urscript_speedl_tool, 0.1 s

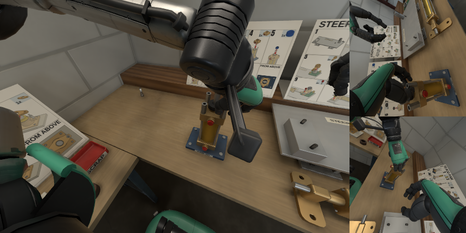R 316 135 175, 1 100 1, -73 -1 69, 26, tips 14 26 124, 24 67 125, 6 67 125, -10 40 66, -21 39 59. L 117 213 229, -12 87 49, -99 -6 -13, 15, tips 19 -33 123, 24 -64 126, 4 -62 125, -10 -41 57, -22 -41 52. Base. Head 24 36. Camera 1256, -5 71 71, 100 7 0

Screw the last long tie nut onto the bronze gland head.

speedl(in_tool([0.000, 0.000, 0.000, 0.00, 0.00, 0.00]), a=5) # right
rq_move(186) # right
set_thumb([0.000, 0.000, 0.000]) # right
set_index([0.000, 0.000, 0.000]) # right
set_middle([0.000, 0.000, 0.000]) # right
set_ring([0.000, 0.000, 0.000]) # right
set_little([0.000, 0.000, 0.000]) # right
speedl(in_tool([-0.002, 0.000, -0.003, -0.04, 0.01, -0.07]), a=5) # left
rq_move(205) # left
set_thumb([0.000, 0.000, 0.000]) # left
set_index([0.000, 0.000, 0.000]) # left
set_middle([0.000, 0.000, 0.000]) # left
set_ring([0.000, 0.000, 0.000]) # left
set_little([0.004, 0.018, 0.012]) # left
set_base([0.000, 0.000, 0.00])
set_head([0.00, 0.00])
